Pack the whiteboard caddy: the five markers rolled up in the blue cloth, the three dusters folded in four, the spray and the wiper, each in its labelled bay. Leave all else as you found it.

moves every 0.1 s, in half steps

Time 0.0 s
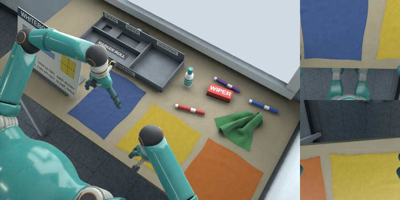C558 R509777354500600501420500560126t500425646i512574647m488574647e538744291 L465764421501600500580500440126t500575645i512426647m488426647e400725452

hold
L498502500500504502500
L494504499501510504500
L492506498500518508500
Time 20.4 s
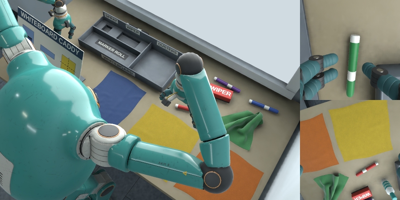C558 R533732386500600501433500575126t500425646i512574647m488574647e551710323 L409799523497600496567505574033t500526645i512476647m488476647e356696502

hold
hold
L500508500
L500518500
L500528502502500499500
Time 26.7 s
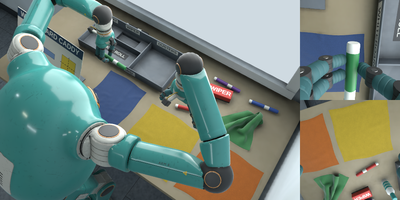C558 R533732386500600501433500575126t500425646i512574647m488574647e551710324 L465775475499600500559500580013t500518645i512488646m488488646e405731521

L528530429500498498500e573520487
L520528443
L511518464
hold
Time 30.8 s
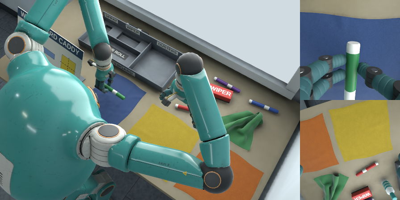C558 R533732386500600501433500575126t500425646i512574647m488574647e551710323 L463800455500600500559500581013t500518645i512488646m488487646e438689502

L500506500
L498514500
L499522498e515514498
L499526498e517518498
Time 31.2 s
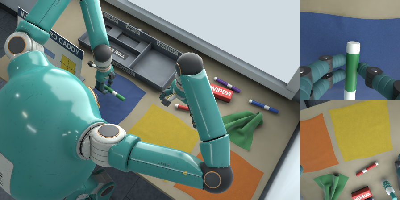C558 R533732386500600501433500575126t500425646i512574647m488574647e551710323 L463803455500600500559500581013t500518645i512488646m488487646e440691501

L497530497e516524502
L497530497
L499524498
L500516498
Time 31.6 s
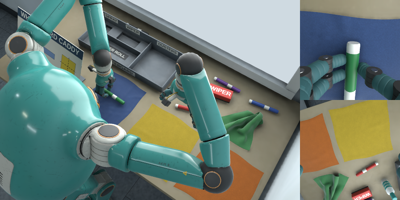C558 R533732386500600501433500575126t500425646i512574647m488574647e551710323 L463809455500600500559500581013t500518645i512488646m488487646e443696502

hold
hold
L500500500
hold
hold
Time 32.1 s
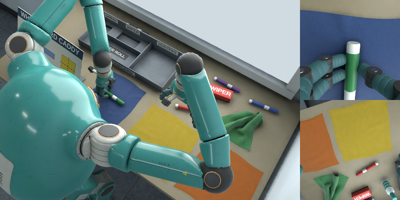C558 R533732386500600501433500575126t500425646i512574647m488574647e551710324 L462810455500600500559500581013t500518645i512488646m488487646e444698502

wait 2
L500502500
hold
L500500500
hold
Lt500491497i500507497m500508497
Lt500497499i500503499m500503499
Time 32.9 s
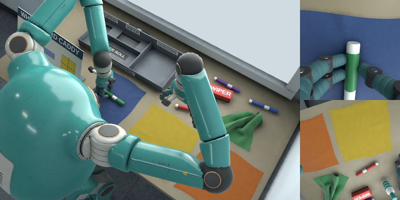C558 R533732386500600501433500575126t500425646i512574647m488574647e551710323 L462811455500600500559500581013t500518645i512488646m488488646e444698502

Lt500501500i500499500m500499500
Lt500502500i500498500m500498500
Lt500503500i500496500m500496500
Lt500504500i500496500m500496500
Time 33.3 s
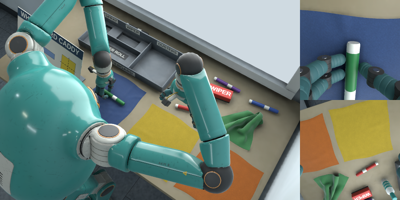C558 R533732386500600501433500575126t500425646i512574647m488574647e551710323 L462811455500600500559500581018t500520645i512485646m488485646e444698502

Lt500506500i500491500m500491500
Lt500503500
Li500494500
hold
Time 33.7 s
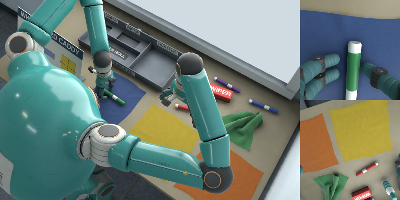C558 R533732386500600501433500575126t500425646i512574647m488574647e551710323 L462811455500600500559500581031t500525645i512477646m488477646e444698502

hold
hold
L500496500
L500492500
L500482500
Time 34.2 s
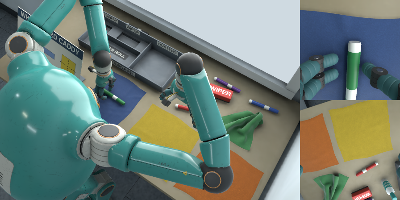C558 R533732386500600501433500575126t500425646i512574647m488574647e551710323 L462810455500600500559500581032t500525646i512476647m488476647e444697502

L500474500
L501466502500502500500e485464494
L504460507500504500500e479454493
L514448518500508500500e466452496
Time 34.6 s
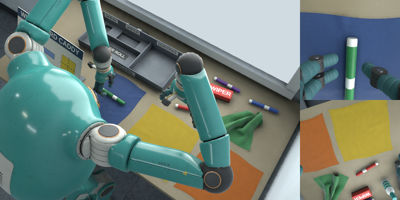C558 R533732386500600501433500575126t500425646i512574647m488574647e551710323 L463802455500600500560500580032t500525646i512476647m488476647e440690501

L522442528500512500500
L525448531500512500500
L520462526500508502500
L511478515
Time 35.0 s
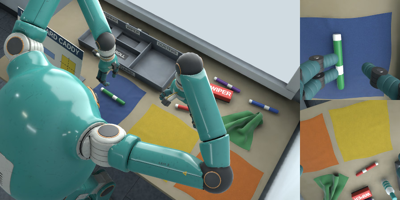C558 R533732386500600501433500575126t500425646i512574647m488574647e551710323 L468791461500600500566500575032t500525646i512476647m488476647e431682502

L503492505500502500500
hold
hold
Lt500501500i500499500m500499500
Lt500512502i500488502m500488502
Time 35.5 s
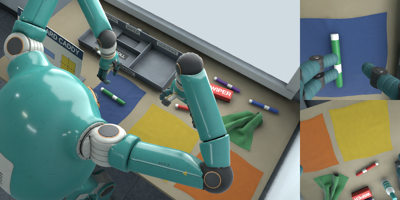C558 R533732386500600501433500575126t500425646i512574647m488574647e551710323 L468790462500600500567500574032t500525646i512476647m488476647e430682502

Lt500539501i500465501m500465501
Lt500561490i500444494m500444494
Lt500561480i500441485m500440485
Lt500540480i500455481m500454481
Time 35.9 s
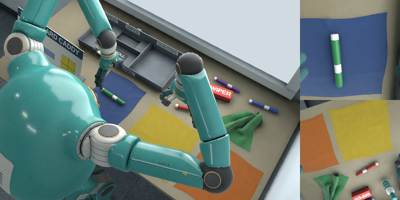C558 R533732386500600501433500575126t500425646i512574647m488574647e551710323 L468790462500600500567500574126t500582640i512423644m488423644e430682502

Lt500520486i500474484m500474484
Lt500505495
Lt500505495m500496496
hold
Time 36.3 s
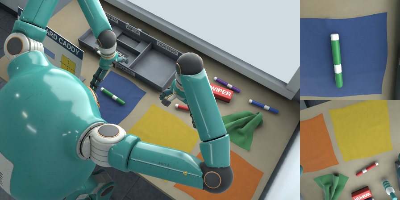C558 R533732386500600501433500575126t500425646i512574647m488574647e551710323 L468790462500600500567500574126t500601627i512399629m488398629e430682502

L501498502t500497502i500505503m500505503
L509492515502506500500t500488510i500513509m500513509
L520484530502514499500i500513509m500513509
L527476548502524499500i500505504m500506504
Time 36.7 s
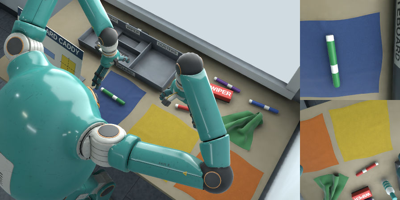C558 R533732386500600501433500575126t500425646i512574647m488574647e551710323 L470788465500600501571499571126t500593634i512409636m488408636e428682503

L534470564502530499500i500503501m500503501e469498511
L535472568502532499500t500497502i500504502m500504502
L532474570502534499500t500497502i500507503m500506503
L530478569504534499500t500493504i500509505m500509505
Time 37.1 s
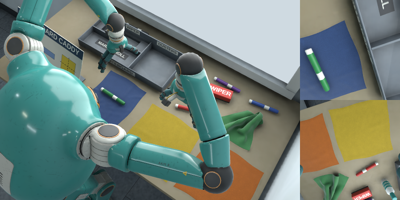C558 R533732386500600501433500575126t500425646i512574647m488574647e551710323 L477782480501600502586498552126t500589637i512414639m488414639e421682506

L530480569504534499500t500489505i500511505m500511505
L528484571504534499500t500501499i500497499m500498499
L525488572504532499500t500504498i500494497
L524492570504532499500e496512507
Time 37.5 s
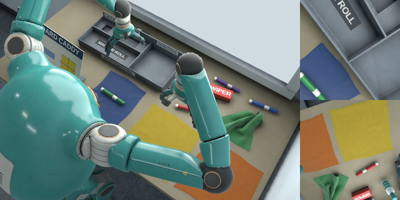C558 R533732386500600501433500575126t500425646i512574647m488574647e551710323 L483778496503600505596496529126t500585639i512416641m488417641e417686509

L524496570502534499500e496512507
L522500571504534499500
L519502573506532499500
L517504574506534499500
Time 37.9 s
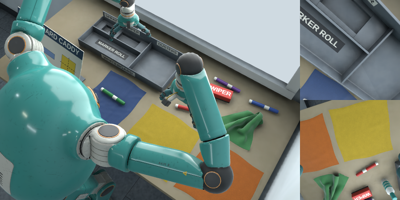C558 R533732386500600501433500575126t500425646i512574647m488574647e551710323 L488778511504600507600496504126t500587638i512414639m488415639e417690511

L515508574504534499500
L512512575504532501500
L510514577506532501500
L508518578506534499500
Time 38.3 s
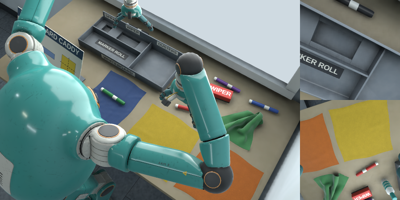C558 R533732386500600501433500575126t500425646i512574647m488574647e551710323 L490780528505600508598497479126t500587638i512414639m488415639e418696513

L505522580504534499500
L503524579504534499500
L502526577506532499500
L499522562506526499500
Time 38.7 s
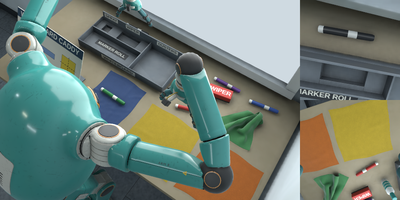C558 R533732386500600501433500575126t500425646i512574647m488574647e551710323 L491785546507599510589498455126t500587638i512414639m488415639e420704515

L499518545504518501500
L501508523502510500500
hold
hold
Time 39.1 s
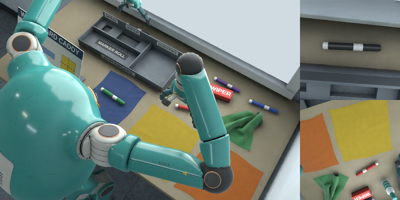C558 R533732386500600501433500575126t500425646i512574647m488574647e551710323 L491788552508599511585499447126t500587638i512414639m488415639e422707516

hold
L503514503e509504498
L507530506500498502500e521516497
L509544506497498503500e530530497
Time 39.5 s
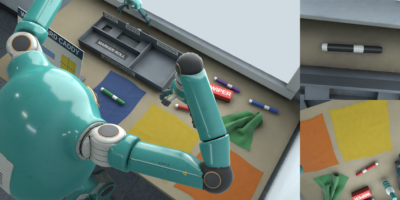C558 R533732386500600501433500575126t500425646i512574647m488574647e551710323 L491791552507599511585499447126t500587638i512414639m488415639e424709515

L511550507e530534497
L511550507498498501500
L507546504
L505540503
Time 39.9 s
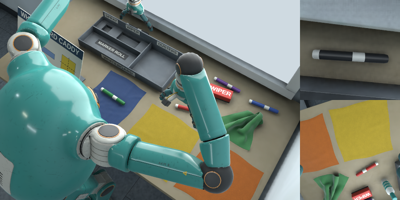C558 R533732386500600501433500575126t500425646i512574647m488574647e551710323 L493801554505599509586500448126t500587638i512414639m488414639e430717514

L503538503
L503536503
L503532503
L501524502
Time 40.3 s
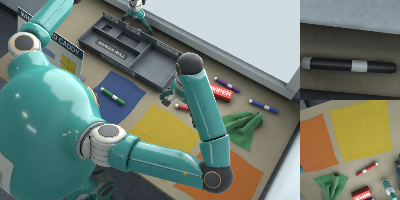C558 R533732386500600501433500575126t500425646i512574647m488574647e551710323 L494809554506599509586500448126t500587638i512414639m488414639e432722514

L500514500
hold
hold
hold
L500500500
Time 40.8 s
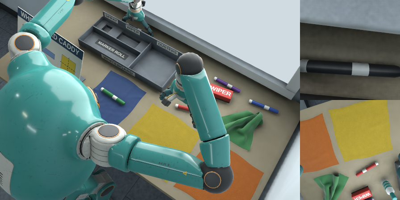C558 R533732386500600501433500575126t500425646i512574647m488574647e551710323 L494811554506599509586500448126t500587638i512414639m488414639e432724514

L499502498
hold
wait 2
Lt500496503i500505503m500504503
hold
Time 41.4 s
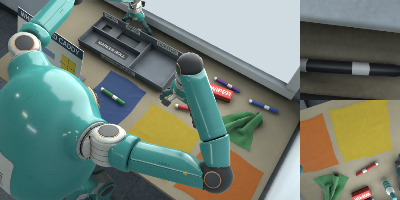C558 R533732386500600501433500575126t500425646i512574647m488574647e551710323 L494811554506599509586500448126t500586638i512415640m488415640e432723514

Lt500496503i500504503m500504503
Lt500495503i500504503m500505503
Li500504503m500505503
Lt500496502i500505503m500505503
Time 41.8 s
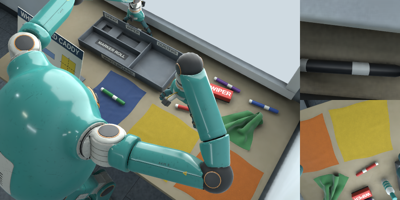C558 R533732386500600501433500575126t500425646i512574647m488574647e551710323 L494811554506599509586500448126t500581642i512420643m488421644e432723514

Lt500497502i500506503m500505503
Li500506502m500505502
Lt500497502i500506502m500506502
Lt500496502m500506502
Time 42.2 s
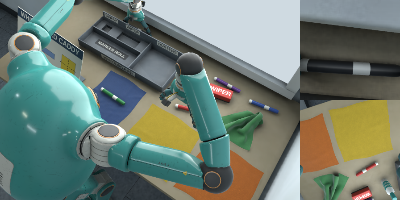C558 R533732386500600501433500575126t500425646i512574647m488574647e551710323 L494811554505599509586500448126t500578644i512427646m488425646e432723514

Lt500499500i500501500m500504501
Lm500507501
Lt500501500
Lm500507501
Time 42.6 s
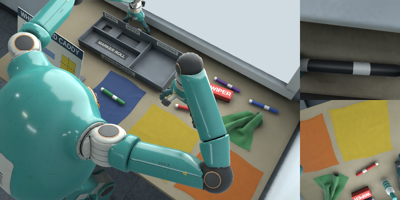C558 R533732386500600501433500575126t500425646i512574647m488574647e551710323 L494811554505599509586500448126t500579644i512427646m488428646e432723514

Lm500507501
Lt500494502i500503501m500503501
Lt500490504i500506502m500505502
Lt500488505i500509503m500507503
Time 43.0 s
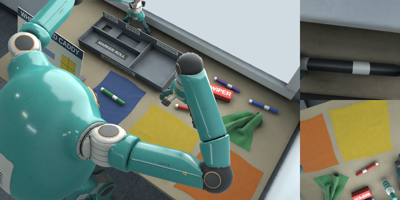C558 R533732386500600501433500575126t500425646i512574647m488574647e551710323 L494811554505599509586500448126t500576645i512427646m488429646e432723514

Lt500489504i500511503m500510503
hold
hold
Lt500491503i500512504m500508502
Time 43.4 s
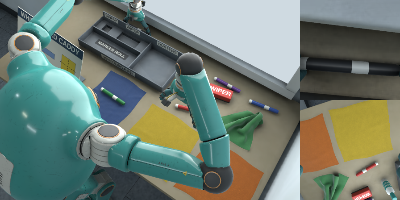C558 R533732386500600501433500575126t500425646i512574647m488574647e551710323 L494811554505599509586500448126t500574646i512426646m488431646e432723514

hold
L500502500
L500498500
L500490500
L500480500t500492503i500514505m500504502
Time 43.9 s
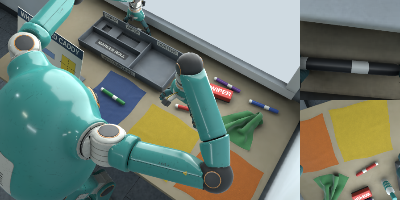C558 R533732386500600501433500575126t500425646i512574647m488574647e551710323 L494810554505599509586500448126t500574646i512426646m488435648e432722514

L500472500500500500500i500514504m500500501
L500466500
L500458500
L499450498i500512504m500499499
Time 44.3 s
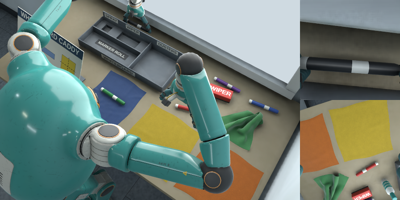C558 R533732386500600501433500575126t500425646i512574647m488574647e551710323 L494803554505599509586500448126t500575646i512427646m488436649e430718514

L498440493
L498430493
L498434493i500515505
L498448493
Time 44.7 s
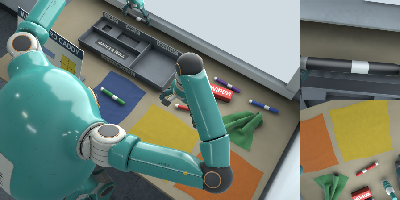C558 R533732386500600501433500575126t500425646i512574647m488574647e551710323 L493788552505599509586500448126t500574646i512426646m488436648e426709515

L499466496
L500484498i500513504
hold
hold
Li500514504m500499500
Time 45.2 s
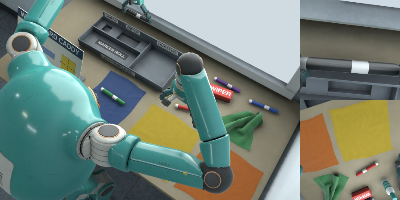C558 R533732386500600501433500575126t500425646i512574647m488574647e551710323 L493784552505599509586500448126t500574646i512426646m488436648e426707514

L499500489
L498496473e492480498
L497490452498502501500
L496486431498504501500
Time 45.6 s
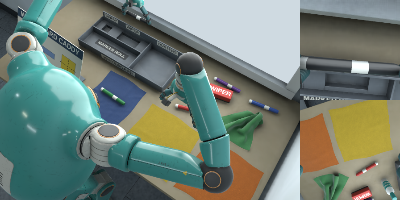C558 R533732386500600501433500575126t500425646i512574647m488574647e551710323 L493783546505600508585500448126t500574646i512426646m488436648e424704514

L493488420497504503500
L492490416495502503500
L491494418496502501500
L491494418496504501500
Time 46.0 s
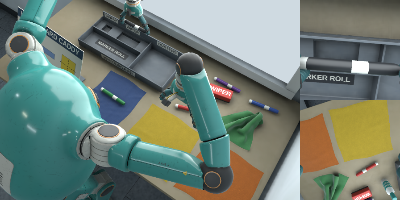C558 R533732386500600501433500575126t500425646i512574647m488574647e551710323 L492781528504600506584500446126t500574646i512426646m488436648e420698514

L490496417
L489498419497502503500e500478492
L488502417497502503500e504480491
L488504415495502503500e509482490
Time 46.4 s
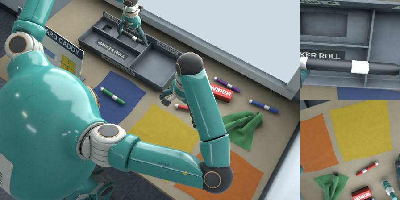C558 R533732386500600501433500575126t500425646i512574647m488574647e551710323 L489780509503600505583500444126t500574646i512426646m488436648e419693512

L488508417t500493502m500498499
L490508415498502501500
L489512413498504501500
L486514416498502501500i500515504
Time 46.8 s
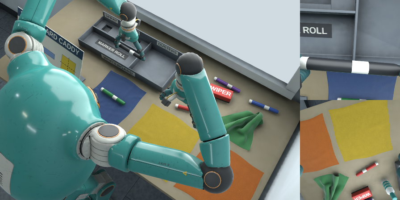C558 R533732386500600501433500575126t500425646i512574647m488574647e551710323 L487782490502600503582500443126t500575645i512426646m488436648e423691510

L481516419495502503500
L478518422
L473520427498502501500e526494486
L468520430e524490485
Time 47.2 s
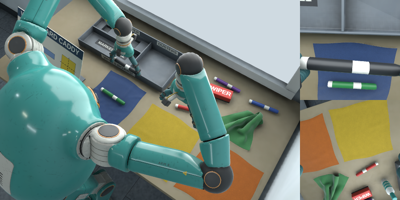C558 R533732386500600501433500575126t500425646i512574647m488574647e551710323 L482787473501600501581500442126t500575645i512427646m488435648e429690507

L463522433498500501500e524496487
L458528436e528502486
L458536438
L458538438
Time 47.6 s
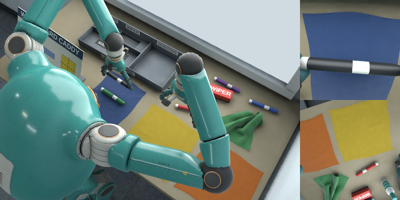C558 R533732386500600501433500575126t500425646i512574647m488574647e551710323 L474793458500600500581500442126t500575645i512427646m488435648e435690504

L460538445
L471530460
L481518475
L492508490
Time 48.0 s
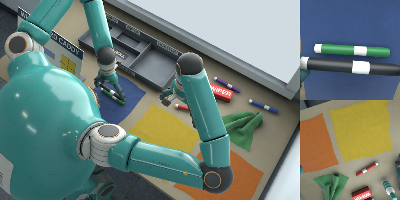C558 R533732386500600501433500575126t500425646i512574647m488574647e551710323 L467799449500600500581500442126t500575645i512427646m488435648e443694501

hold
L500500500
hold
L498504500
L497514497e509506496
